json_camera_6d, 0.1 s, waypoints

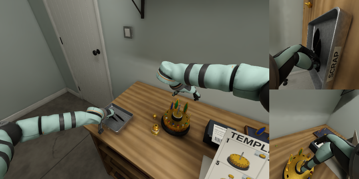R 242 32 563, 12 53 84, 97 13 -21, 81, tips 13 -10 103, 18 89 104, 3 90 105. L -169 172 737, -33 44 84, -76 40 -51, 0, tips 11 -32 104, 20 -46 105, 4 -44 106. Base. Head 15 31. Camera 597, -2 -81 -59
{"right": {"position": [0.242, 0.032, 0.563], "rotation": [0.220, -0.838, 0.499, 0.969, 0.127, -0.214], "gripper": 0.081, "thumb": [0.013, -0.010, 0.103], "index": [0.018, 0.089, 0.104], "middle": [0.003, 0.090, 0.105]}, "left": {"position": [-0.169, 0.172, 0.737], "rotation": [0.555, 0.807, -0.201, -0.762, 0.396, -0.512], "gripper": 0.000, "thumb": [0.011, -0.032, 0.104], "index": [0.020, -0.046, 0.105], "middle": [0.004, -0.044, 0.106]}, "base": [0.000, 0.000, 0.000], "head": [0.261, 0.539]}

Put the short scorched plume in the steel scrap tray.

{"right": {"position": [0.242, 0.032, 0.563], "rotation": [0.214, -0.835, 0.508, 0.971, 0.124, -0.205], "gripper": 0.081, "thumb": [0.013, -0.010, 0.103], "index": [0.018, 0.089, 0.104], "middle": [0.003, 0.090, 0.105]}, "left": {"position": [-0.168, 0.175, 0.739], "rotation": [0.554, 0.808, -0.200, -0.762, 0.395, -0.513], "gripper": 0.000, "thumb": [0.012, -0.041, 0.101], "index": [0.019, -0.042, 0.104], "middle": [0.004, -0.038, 0.103]}, "base": [0.000, 0.000, 0.000], "head": [0.261, 0.539]}
